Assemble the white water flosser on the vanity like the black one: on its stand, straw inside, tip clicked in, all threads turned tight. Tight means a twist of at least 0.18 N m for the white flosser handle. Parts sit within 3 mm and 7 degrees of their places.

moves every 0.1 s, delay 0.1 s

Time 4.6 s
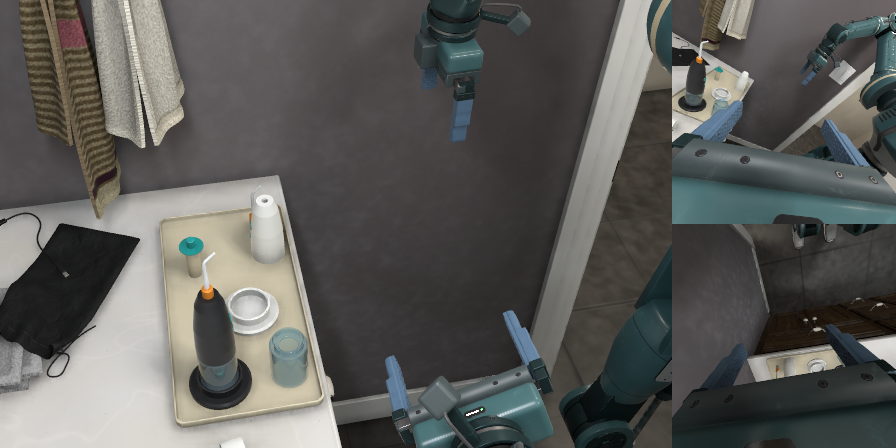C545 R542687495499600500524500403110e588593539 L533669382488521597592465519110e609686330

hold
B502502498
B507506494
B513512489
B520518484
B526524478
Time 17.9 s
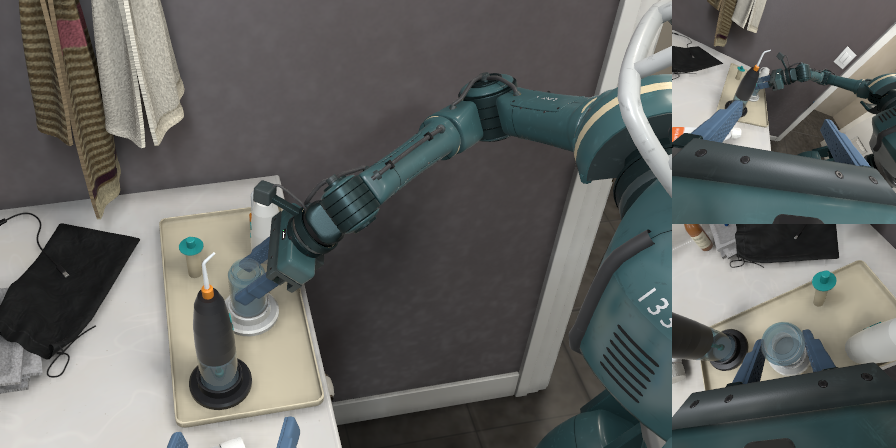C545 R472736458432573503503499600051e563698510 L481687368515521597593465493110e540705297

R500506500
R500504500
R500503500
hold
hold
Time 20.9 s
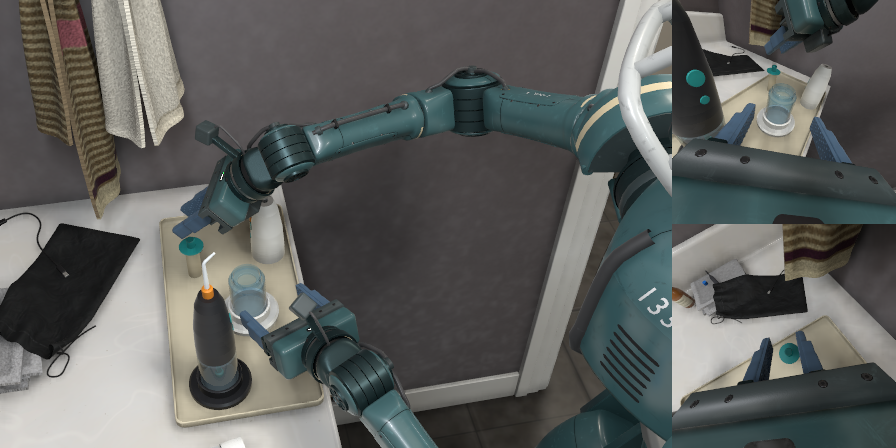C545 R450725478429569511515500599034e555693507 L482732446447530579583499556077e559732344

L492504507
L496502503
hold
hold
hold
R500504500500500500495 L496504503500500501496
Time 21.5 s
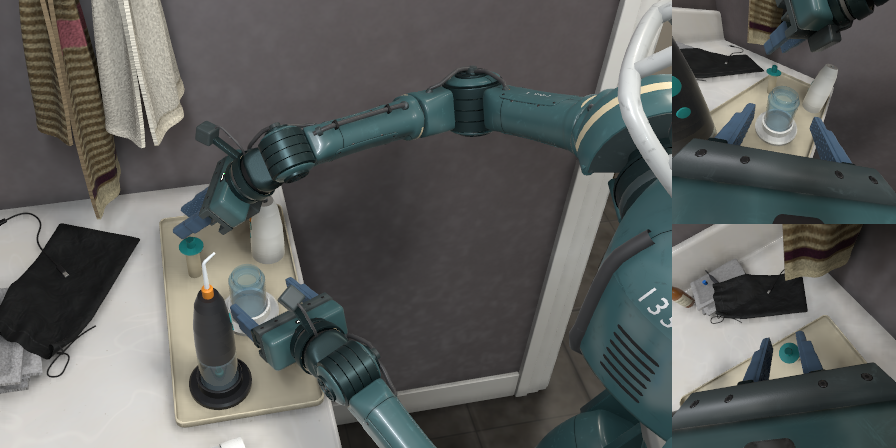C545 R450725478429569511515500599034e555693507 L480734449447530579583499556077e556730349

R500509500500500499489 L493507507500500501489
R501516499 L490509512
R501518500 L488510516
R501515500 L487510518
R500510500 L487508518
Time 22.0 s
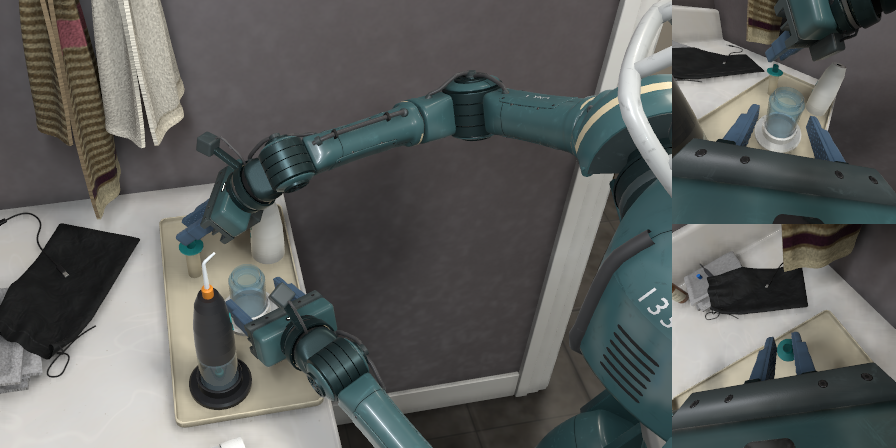C545 R450731478429570511515500599023e556695507 L476737454446530579583500556066e553727353

R500505500 L490505514
L493504509
L497502505
R500500500 L499501503
hold
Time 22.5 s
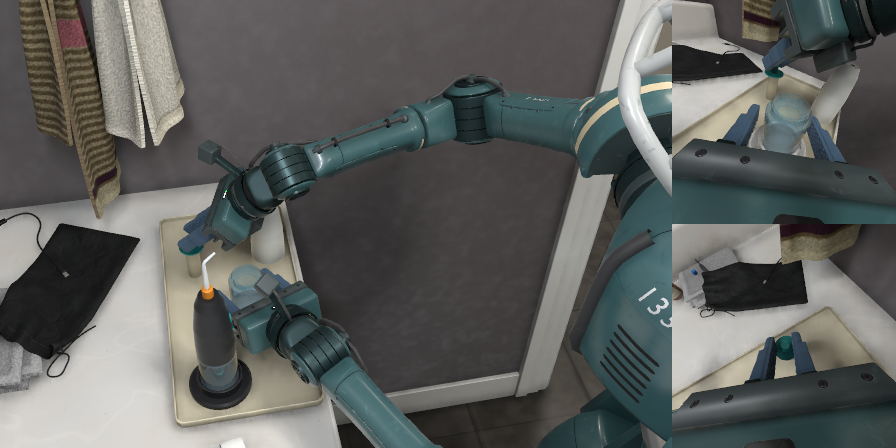C545 R450733478429570511515500599023e556696506 L471740460446530579583500556066e549721359

hold
R500500500500500500478 L499500499500500500480
hold
hold
hold
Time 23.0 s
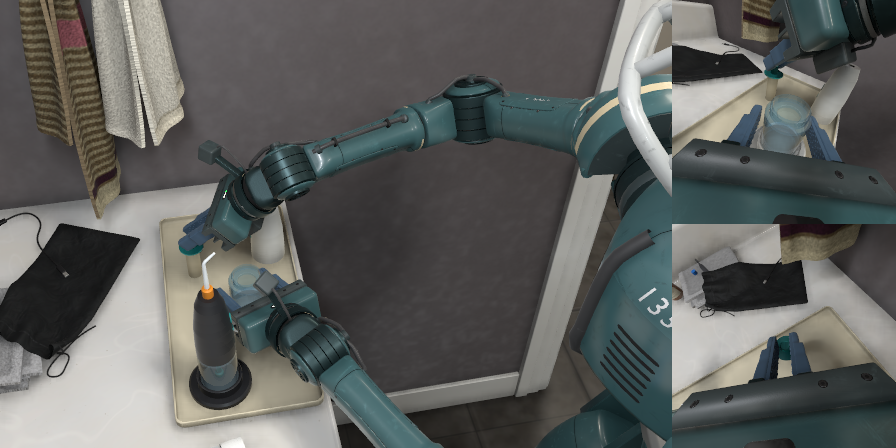C545 R450733478429570511515500599013e556696506 L471740460446530579583500556056e548721359

L500501500
hold
L500501500500500500494
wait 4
R499492500
R499483500
R500474500
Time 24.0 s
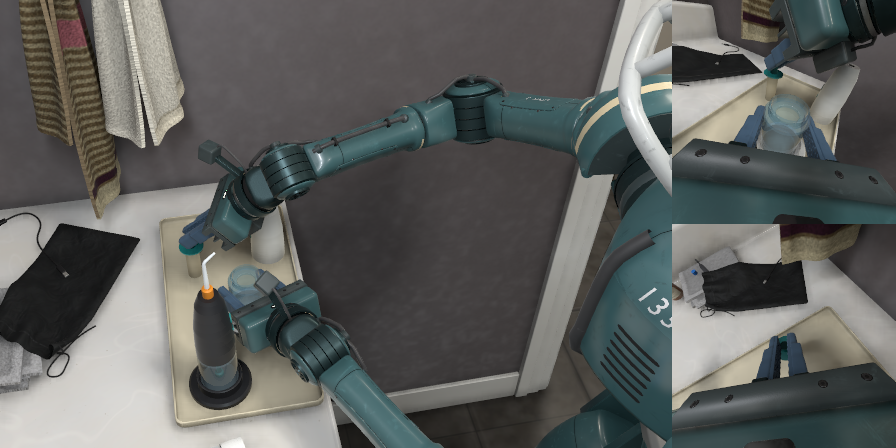C545 R450732478429570511515500599011e556696506 L471740460446530579583501556051e548721359

R500470500
R500467501
R500469500
R501473499
R504477496500498500500
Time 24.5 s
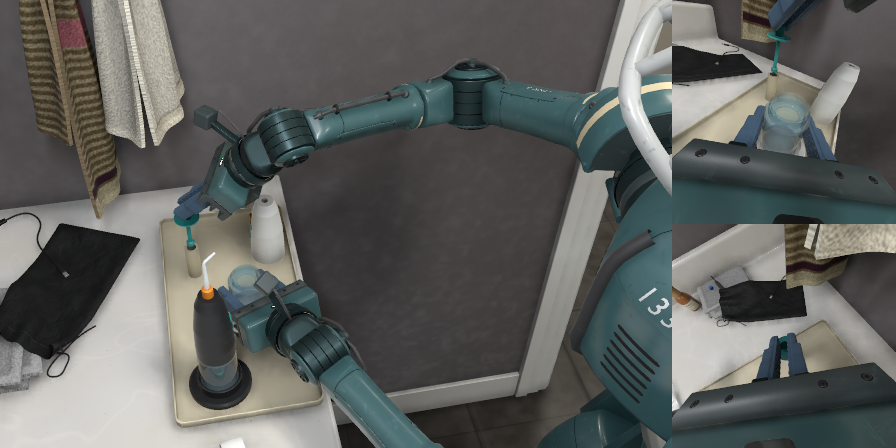C545 R450717478429570511515500599011e554690508 L471740460446529579583500556051e548721359

R513477490501496500500
R522476483500493499500
R531482473500491499500
R536491468500490500500
R535503468500491500500
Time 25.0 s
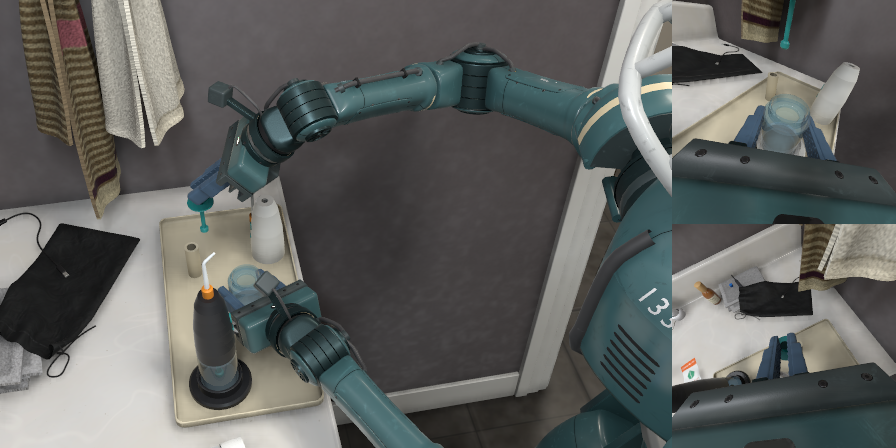C545 R459705471429570505506500600011e556686511 L471740460446529579583500556051e548721359

R530510472500492499500
R520514481
R511516489
R505520495
R501524498
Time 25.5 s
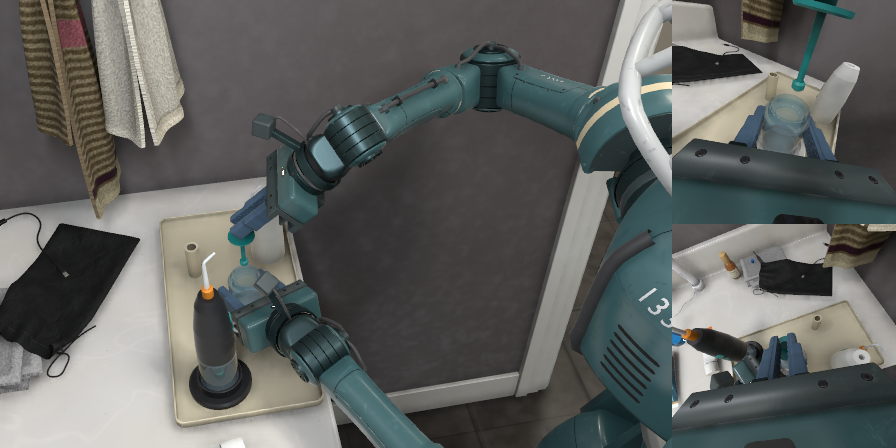C545 R472709459429570498496499600011e561687514 L471740460446530579583500556051e548721359

R500526500
R500526500
R500522500
R500516500
R500510500
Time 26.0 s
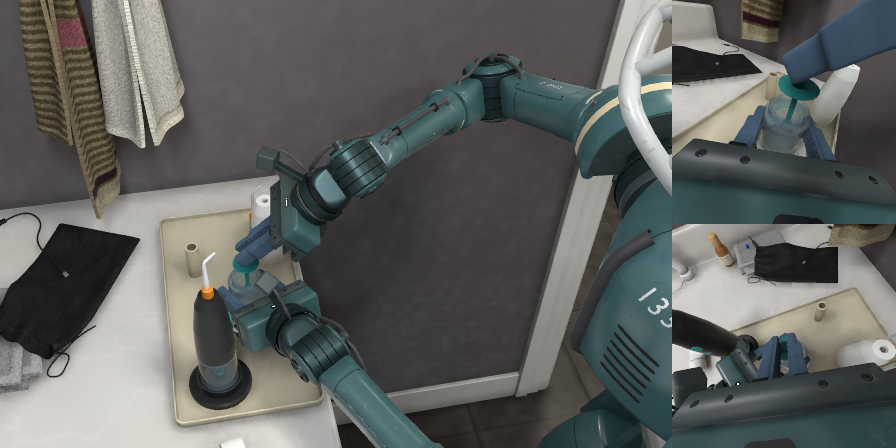C545 R472722458429570498496499600011e563692513 L471740460446530579583500556051e548721359

R500505500
hold
hold
R500502500500499501500
R499503500500499502500
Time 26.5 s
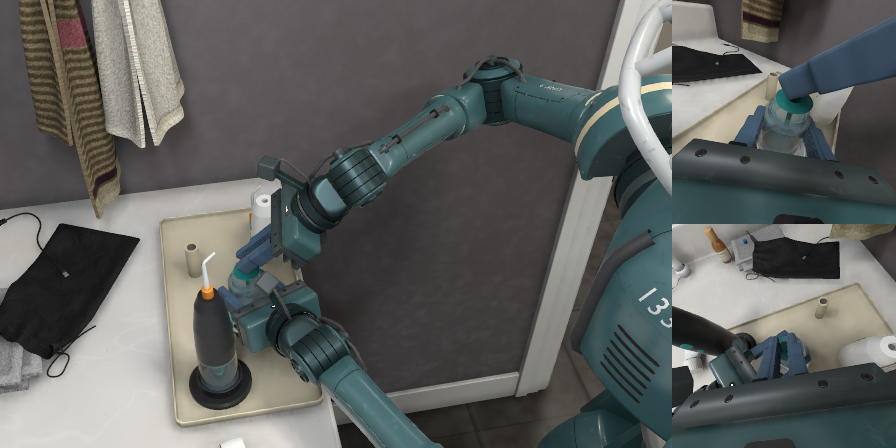C545 R472725458429570498496499600011e564692513 L471740460446530579583500556051e548721359

R499504500500500502500
R500503500
R500504500
R500505500
R500507500
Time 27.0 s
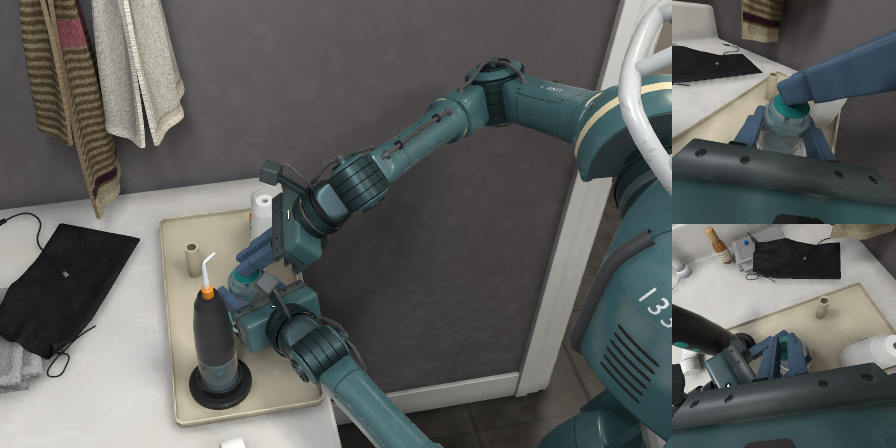C545 R472727458427569497495499600011e565693513 L471740460446529579583500556051e548721359

R500509500
R500512500
R501515500
R501518500e502509497
R501520500
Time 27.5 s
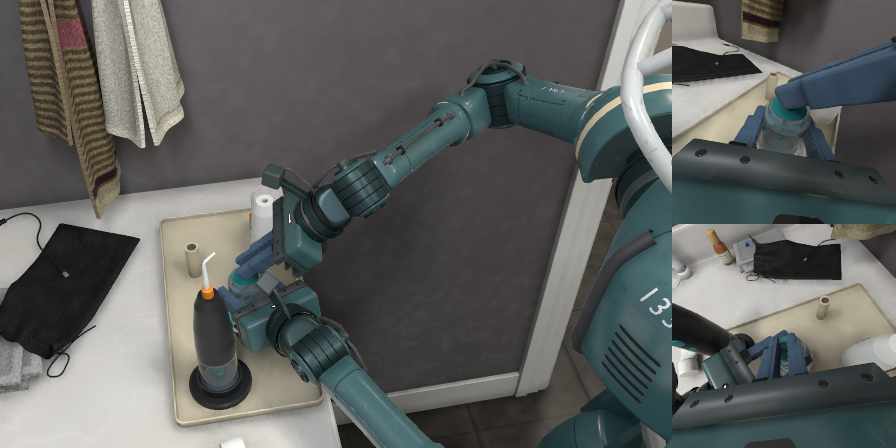C545 R472728458426567497495499600011e565694513 L471740460446529579583500556051e548721359

R501519500
R501520501
R501521501
hold
hold
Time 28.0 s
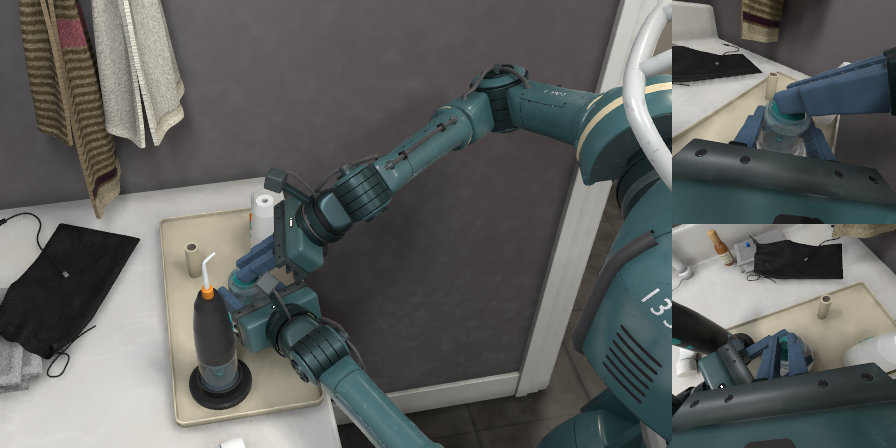C545 R472729458425565497495499600011e566696513 L471740460446529579583500556051e548721359

R501515501
R501509501
R501504501
R501501501
R501500501
hold
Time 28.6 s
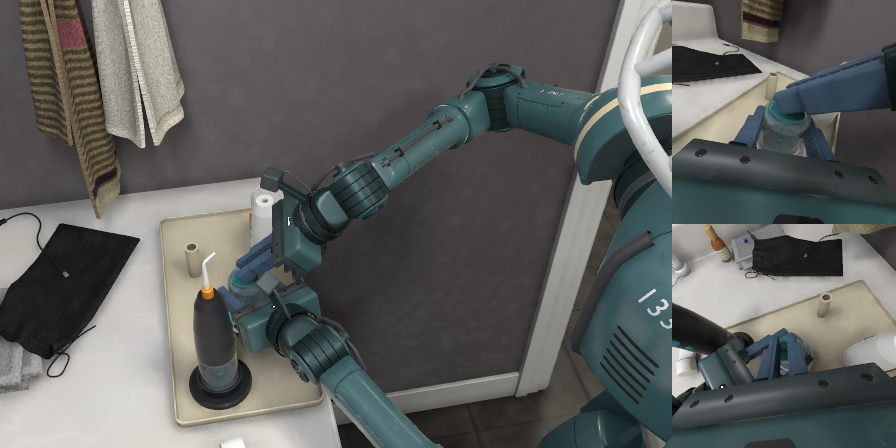C545 R472729458427568497495499600011e566695513 L471740460446529579583500556051e548721359

hold
R501499500501500499510
R500499500501500499504
R500499500
hold
R501496500
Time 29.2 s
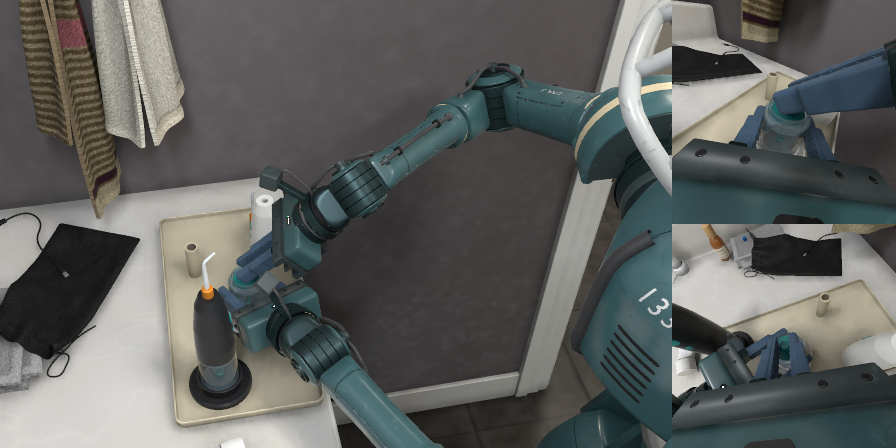C545 R472729458428569498495499600015e565695512 L471740460446530579583500556051e548721359

R502488500
R504479501496504499500
R505472503488512496500
R506470503481520493500
R506472504478525491500
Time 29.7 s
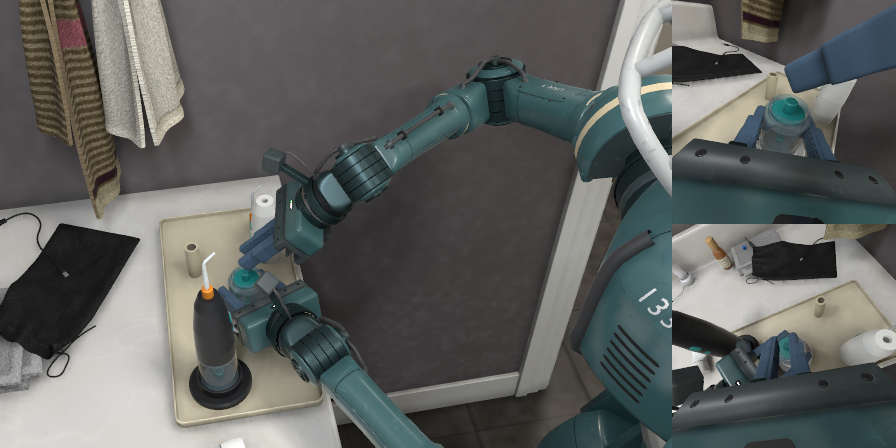C545 R474721458429570498503507600015e565692513 L471740460446530579583500556051e548721359

R505475506477527490500
R505477508477528490500
R504479509478529490500
R504481509479530490500
R503482511479531490500
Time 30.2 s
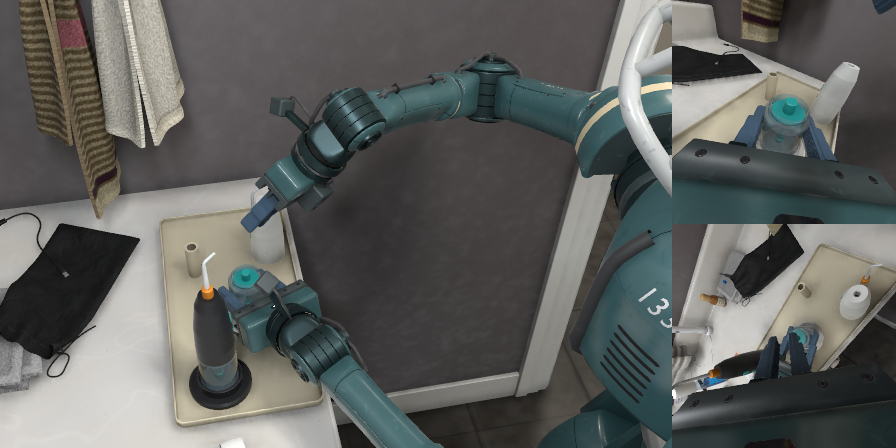C545 R477707462441581498551540576015e560691511 L471740460446530579583500556051e548721359

R503484512480532490500
R503486514482532491507
R502489515484532491500
R501491517484533491514e493493498
R501493518485533490500e497484504
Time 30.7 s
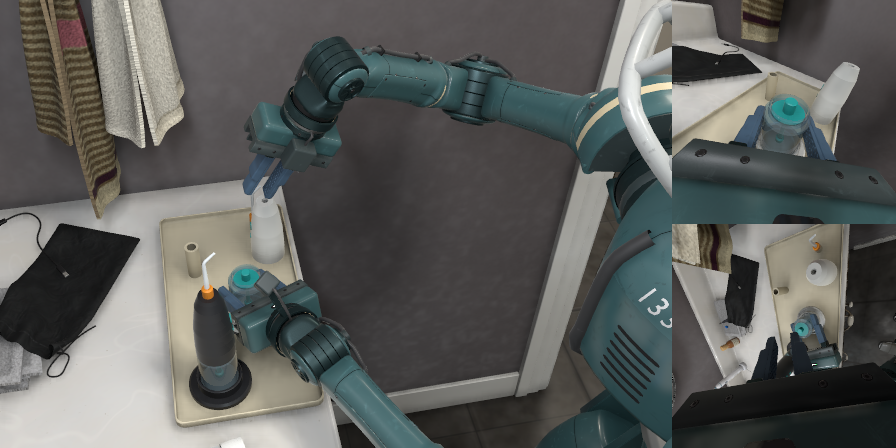C545 R479699468454589498587545518022e555690509 L471740460446529579583500556051e548721359

R501495520486534490506e499480507
R500499520487535491500e500483506
R499503520488535491507e500488504
R498506520489535491500e499488503
R498510519491536491507e499494501
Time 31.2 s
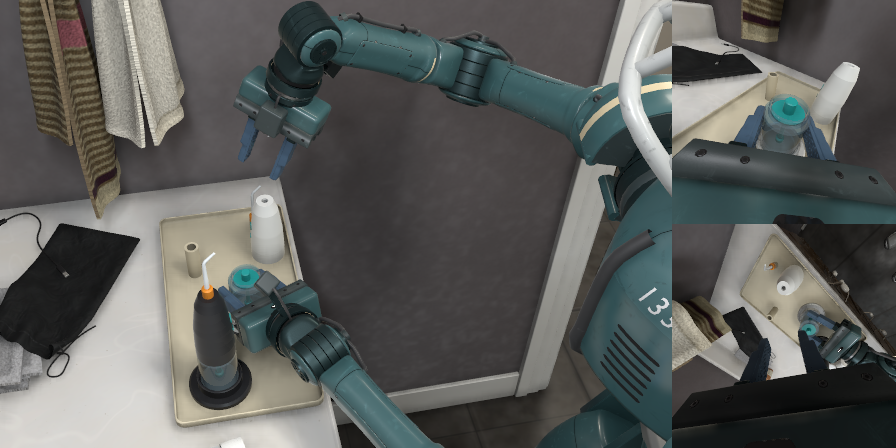C545 R479697478469595498584526453042e554682511 L471740460446529579583500556051e548721359

R498514516492536491500e497498498
R498518514493536491507e496500497
R498520512494536491500
R499522510495536491508
R499525507496537492500e497502497
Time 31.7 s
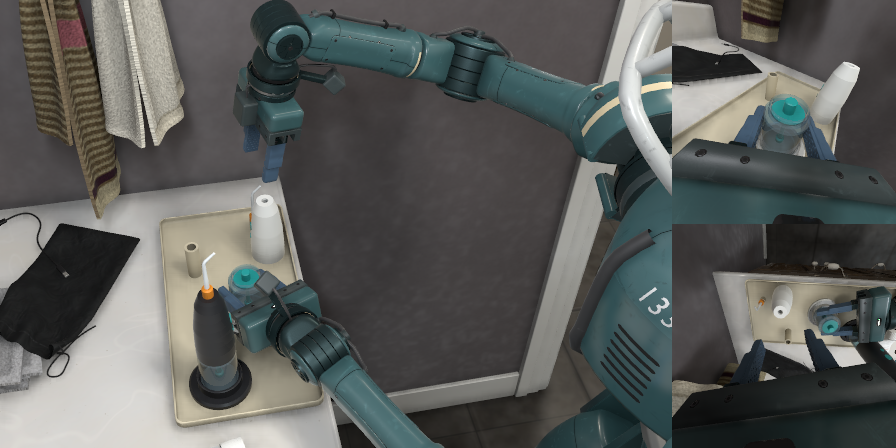C545 R479705486485599499539505408056e552681510 L471740460446530579583500556051e548721359

R500528506497536492510e496501497
R501530505498534492500
R501528502499526494500
R500522500500514497500
R500513500500505499500
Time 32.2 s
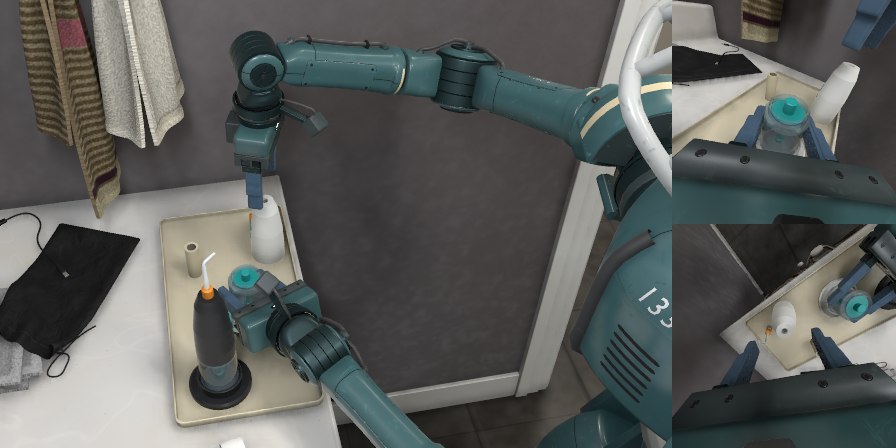C545 R479719489499600499479499402074e550684507 L471740460446530579583500556051e548721359

R500507500
R500503500
R500501500500500500500
hold
hold
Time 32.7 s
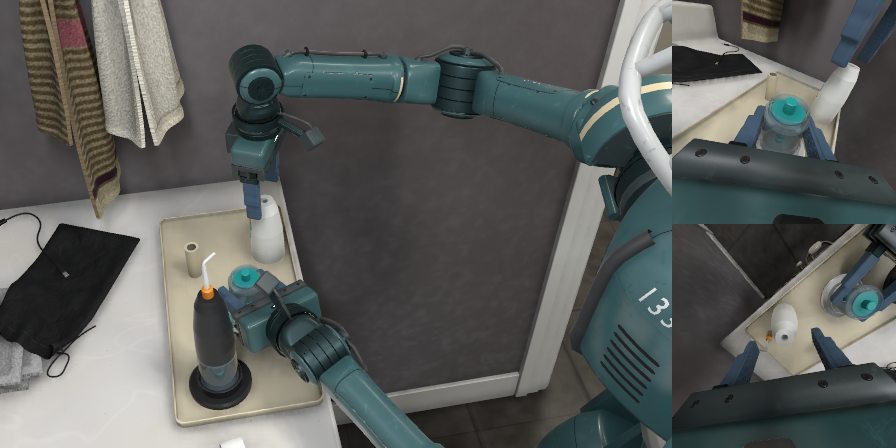C545 R479723489500600499474499403074e550685507 L471740460446530579583500556051e548721359

R500507499500500500497
R501516498501500500490
R502525498
R501529499
R501531500
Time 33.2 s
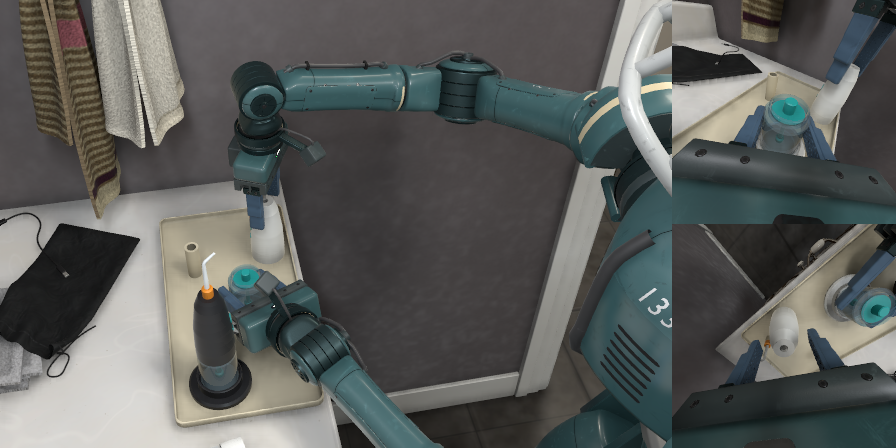C545 R479731489500600500474500403064e551687507 L471740460446530579583500556051e548721359

R500530500
R500525500
R500517500500501500497
R500509500
R500505500
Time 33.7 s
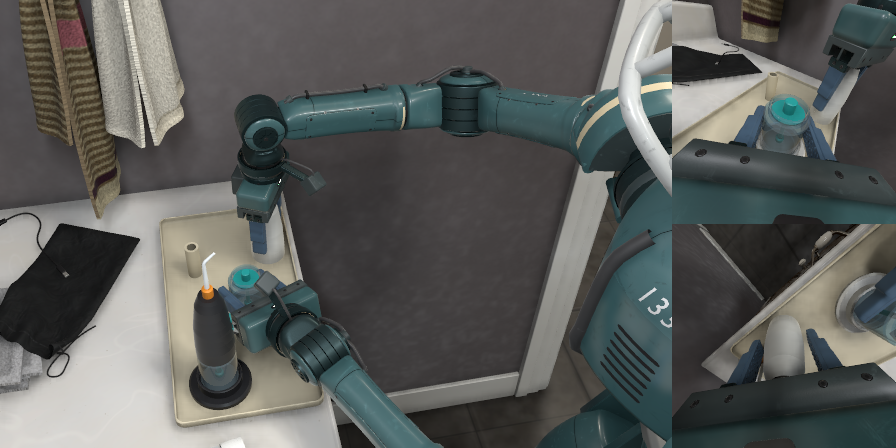C545 R479743489500600500474500404061e552692506 L471740460446529579583500556051e548721359

hold
hold
R500500500500500500485
hold
hold
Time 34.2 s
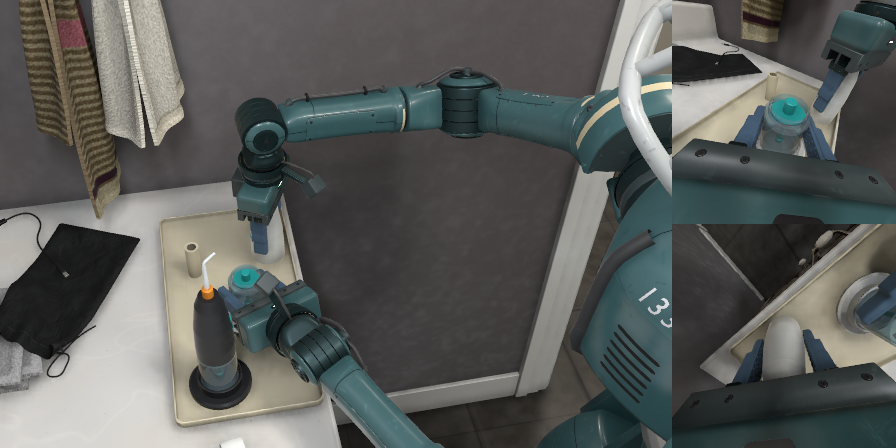C545 R479744489500600500474500404049e553693505 L471740460446530579583500556051e548721359

hold
hold
R500500500500500500497
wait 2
R500492500500498500500
R500484500500495500500
R499475499500485500500
R498472498500474499500
R498471498500467499500
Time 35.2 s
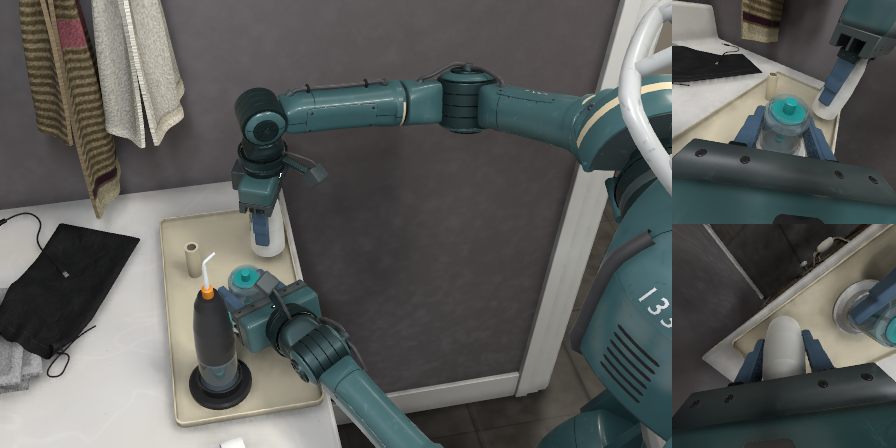C545 R480738488500600500484500401049e552691506 L471740460446530579583500556051e548721359

R499474496500464500500
R499476495500463500500e496486502
R498478495500463500500e495486501
R497479494500463500500
R498481493500464499500
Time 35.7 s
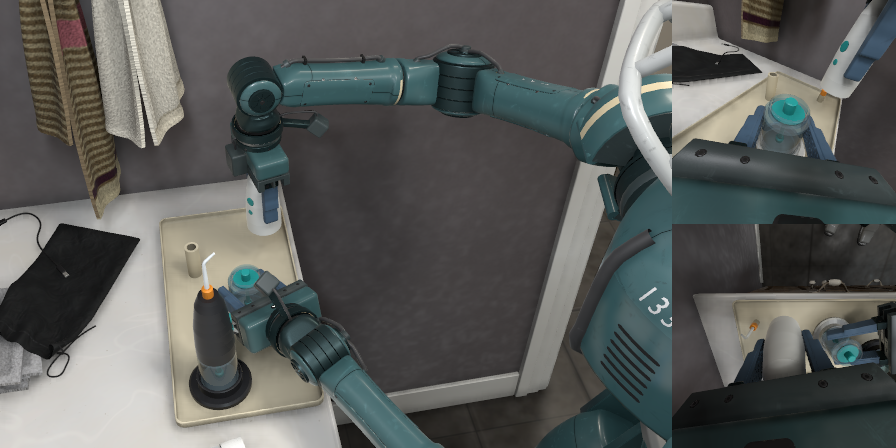C545 R479724486501600500546500411049e549684507 L471740460446529579583500556051e548721359

R498482492500464499500
R498482491500463500500
R497483490500463500500
R497484489500463500500
R497486487500463500500
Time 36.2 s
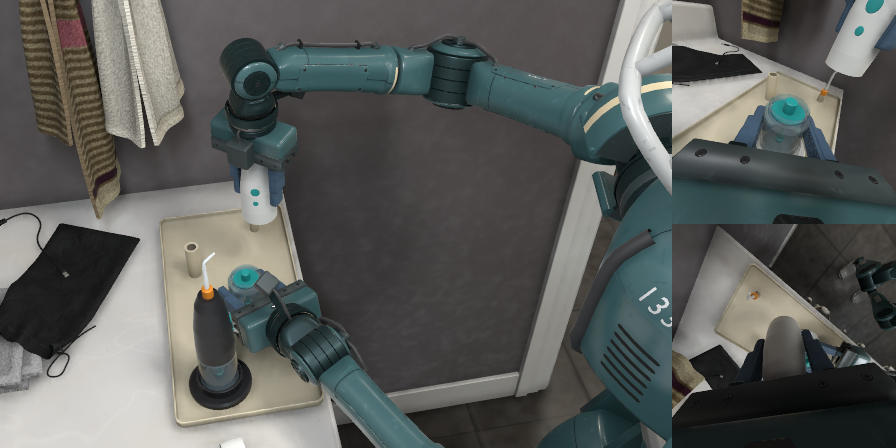C545 R478715482501600500591500459049e546679505 L471740460446529579583500556051e548721359

R497487486500463500500e495487498
R497489485500464500500e494484498
R497491484500464500500e494490496
R497494481499463499500e493496493
R497496480499463499500e492496492
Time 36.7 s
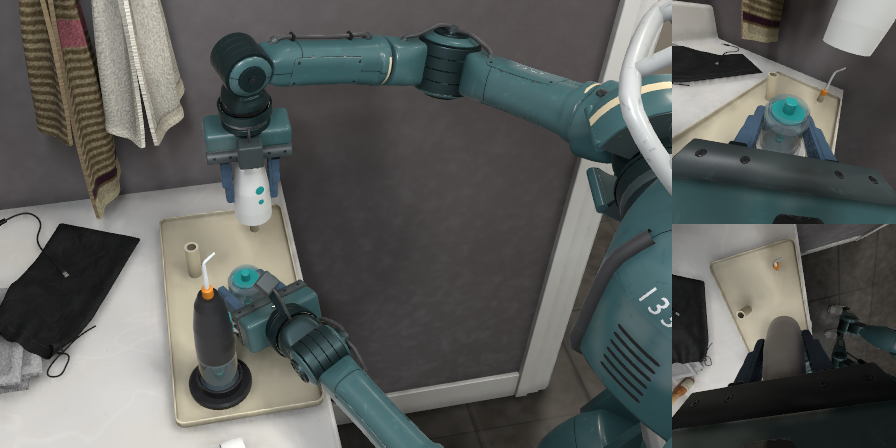C545 R476709474500600501597500525049e542674503 L471740460446529579583500556051e548721359

R497500479500464500500
R497504479500464500500
R497509478500463500500
R498513479500464500500
R499519482499467500500
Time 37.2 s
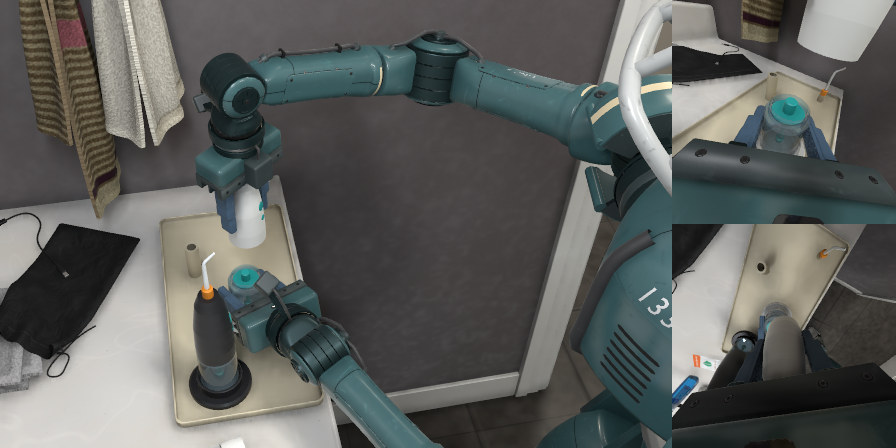C545 R475710463500600501560499580049e538673498 L471740460446529579583500556051e548721359

R499522486499472500500
R500521493500483500500
R500515498500493500500
R500510500
hold
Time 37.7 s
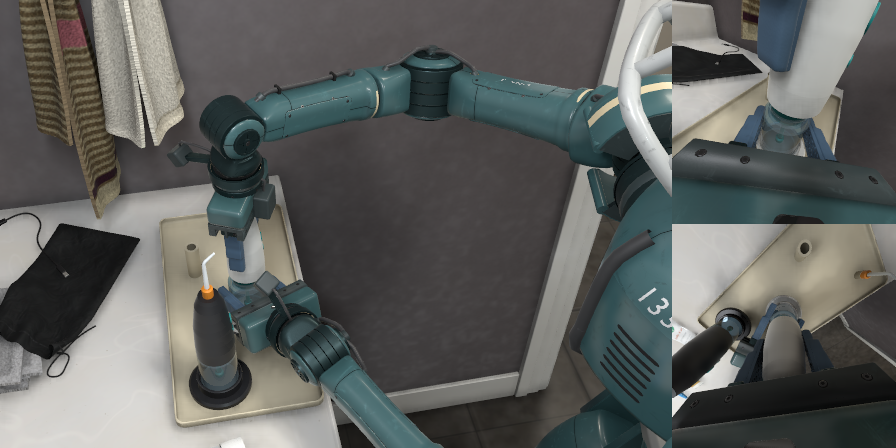C545 R474720457500600500524500597049e537678496 L471740460446529579583500556051e548721359

R500501500
hold
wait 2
R499501501
R498502501
R498503501
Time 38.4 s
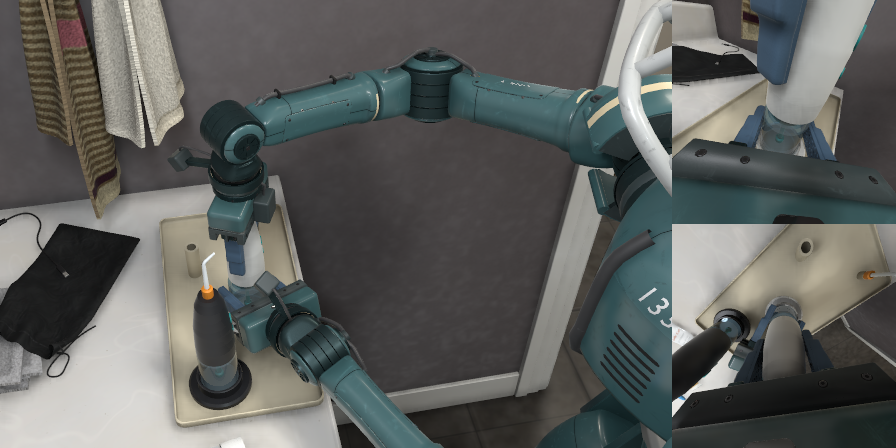C545 R474721458500600500524500597049e537678496 L471740460446529579583500556051e548721359

R499504500
R500504500
R500503500500504500500
R500502500499521500500
R500503500499541500500
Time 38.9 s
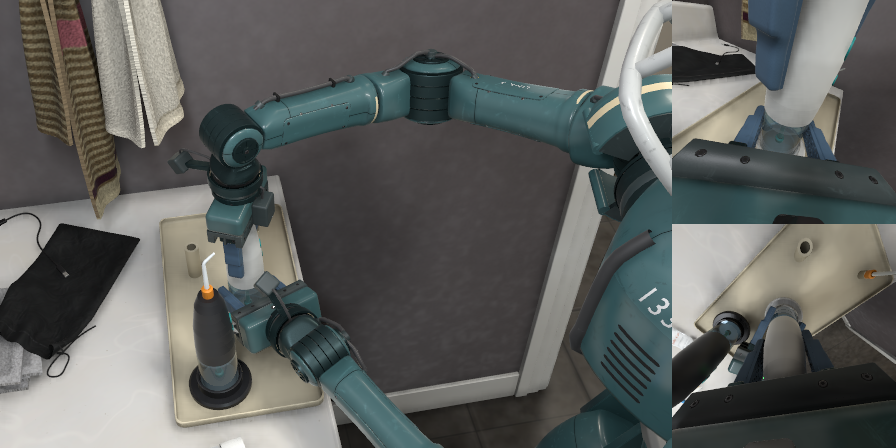C545 R474722458500600500529500596049e537679496 L471740460446529579583500556051e548721359

R500503500500552500500e500503499
R499503499500553499500
R499502500500554500500
R499502500500555500500
R499502500500554500500
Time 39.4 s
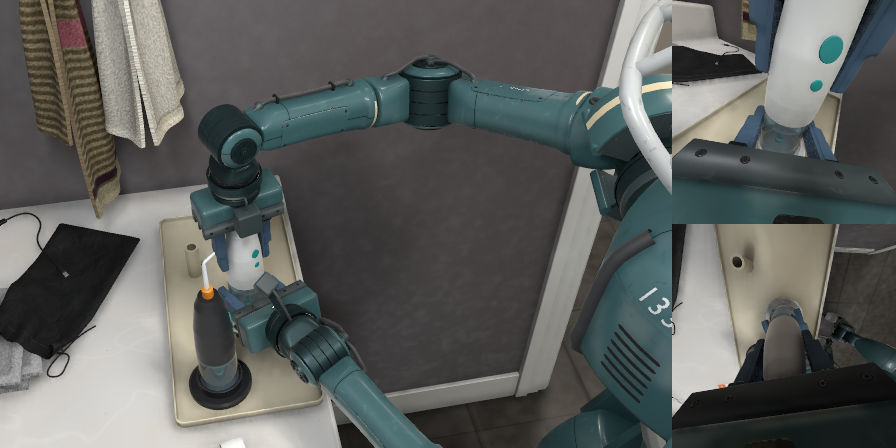C545 R474723458501600500593499535049e537680495 L471740460446529579583500556051e548721359

R499502500500554500500
R499502500500554501500e501504500
R499502500500554501500
R499502500500554500500
R499502500500554500500
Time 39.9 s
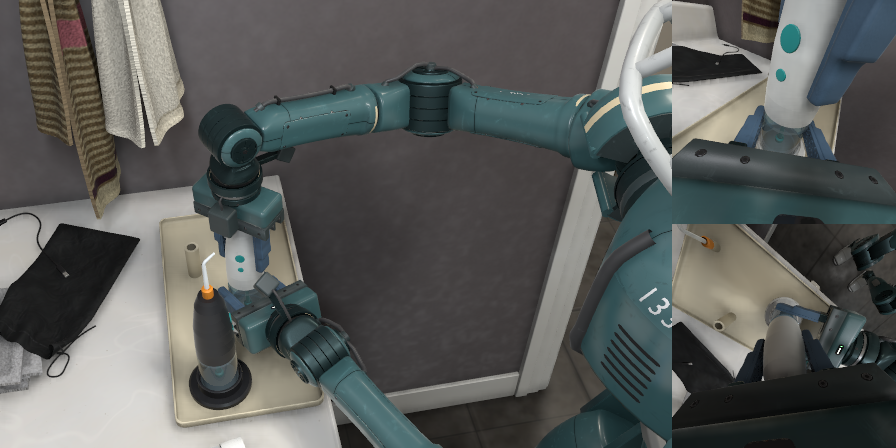C545 R474723458502600500582499443049e537683494 L471740460446529579583500556051e548721359

R499502500501554500500
R499502500501554500500
R498502500501554500500e500504498
R498502500501554501500
R498502500501555501500
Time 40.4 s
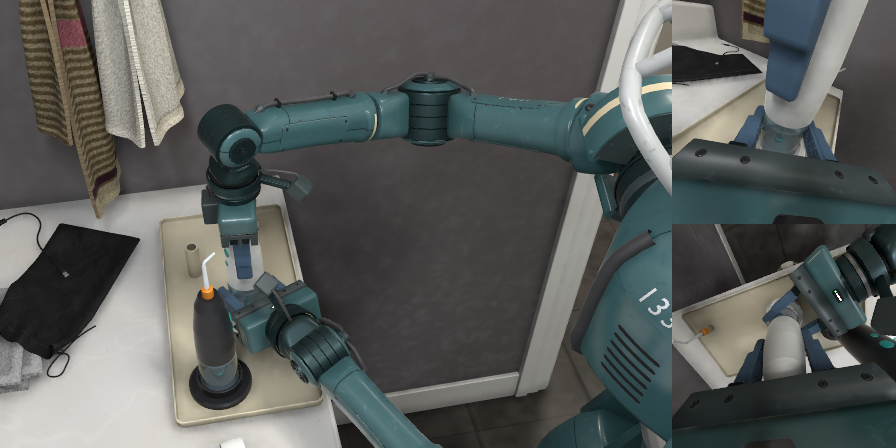C545 R474723457502600499499499400049e537686493 L471740460446529579583500556051e548721359

R499502501501554500500e502499502
R499502501501554500500
R499502501501554500500
R499502501501555500500e500501500
R499502501501555500500e500497502
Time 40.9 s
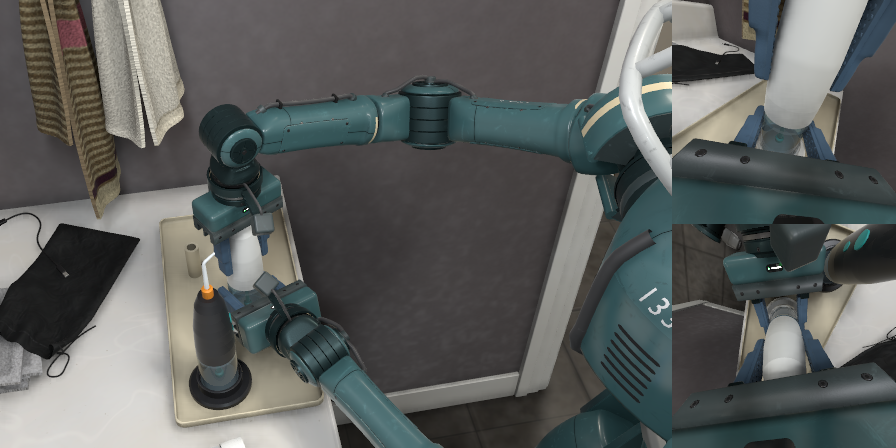C545 R474723457501600499417500444049e537688492 L471740460446529579583500556051e548721359

R499502501501554500500
R499502501501553500500
R499502501501555499500e500505497
R499502501500551499500
R499502501500532500500
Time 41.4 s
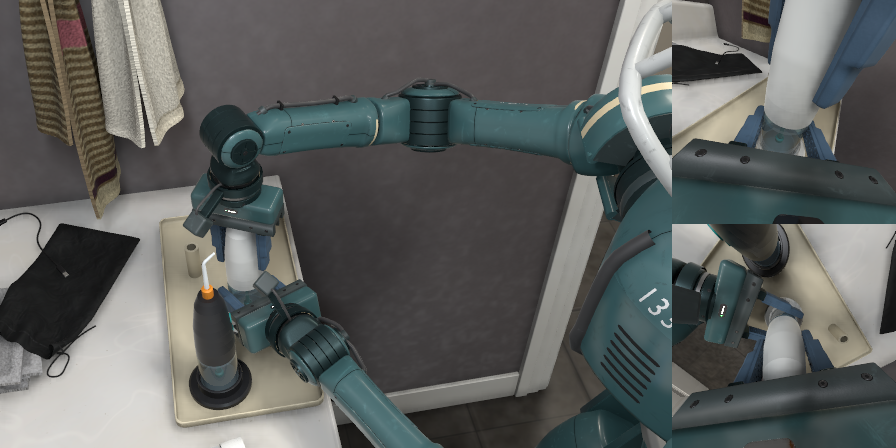C545 R474723457501600499407501537049e538688492 L471740460446530579583500556051e548721359

R500502500501513500500
hold
hold
R499502501500500500510
hold
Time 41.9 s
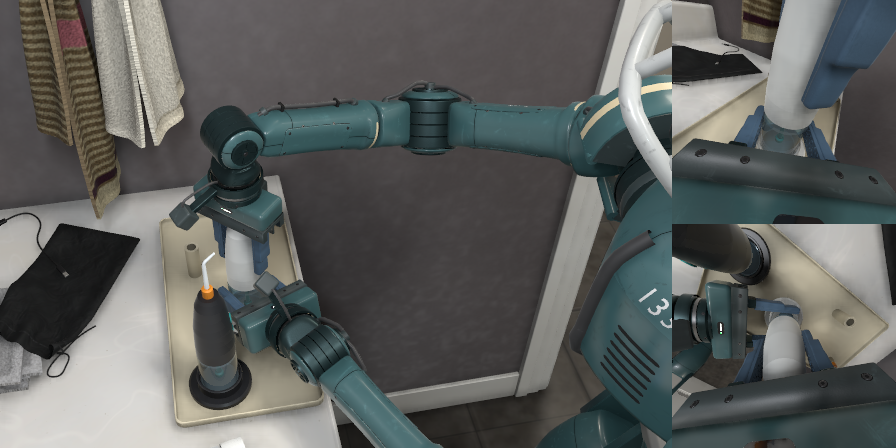C545 R474723457500600500416500554050e538689491 L471740460446529579583500556051e548721359

hold
hold
R500500500500496500500
R500500500500479500500
R500500500500460500500
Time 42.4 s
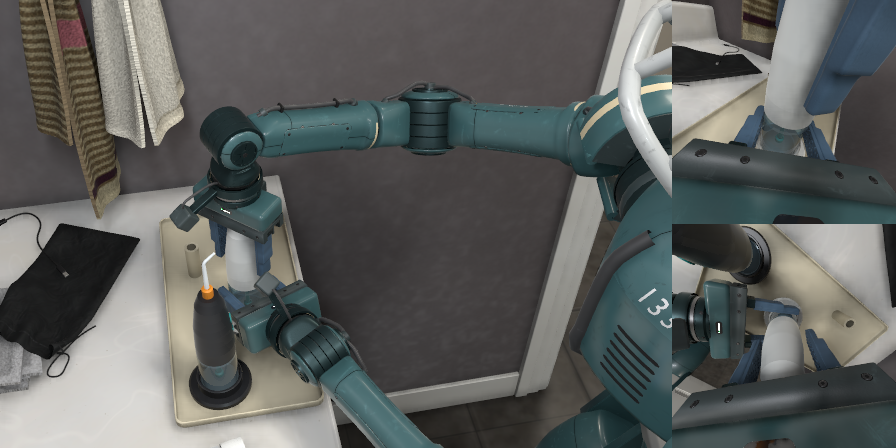C545 R474724458500600500413500549059e538690492 L471740460446529579583500556051e548721359

R500500500499450500500
R500501500499448500500
R500501500500448500500e500491504
R500500500500448500500
R500499500500448500500
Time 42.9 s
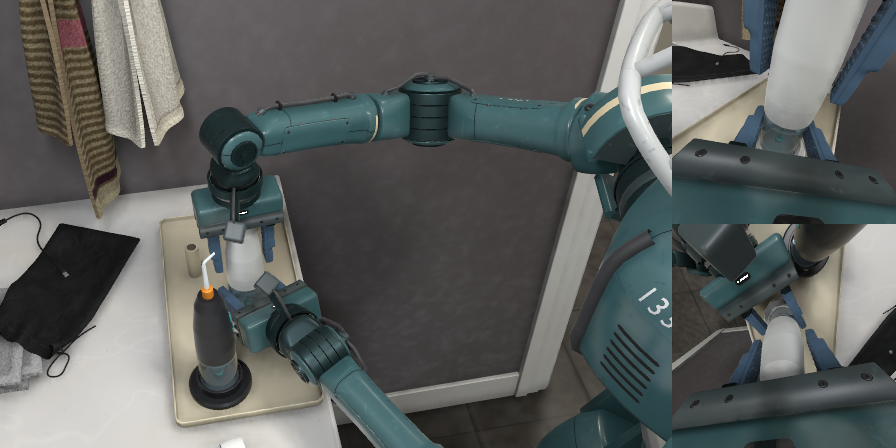C545 R474724457501600499407500462059e538687493 L471740460446529579583500556051e548721359

R500501500500448500500
R500500500500447500500
R500500501499448500500
R500500501499449500500
R500501500500448500500
